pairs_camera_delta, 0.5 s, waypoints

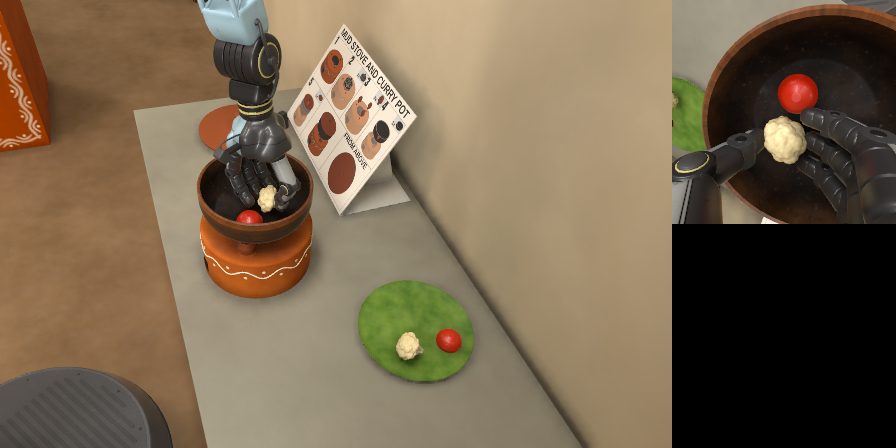R -129 -56 1038, 4 77 64, -75 -40 52, 41, tips 0 -31 175, 30 26 177, 0 33 178, -30 26 177. Base. Camera 923, 9 -68 -73

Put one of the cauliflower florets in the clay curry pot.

position x=-2 y=+12 z=+13 rotation rx=+0.1 ry=+0.1 rz=-0.1 grip=-15 thumb thumb_x=+0 thumb_y=+8 thumb_z=-2 index index_x=+0 index_y=-1 index_z=+0 middle middle_x=+0 middle_y=-8 middle_z=-2 ring ring_x=+0 ring_y=+1 ring_z=+0 | base forward=+0 left=+0 turn_left=+0.0
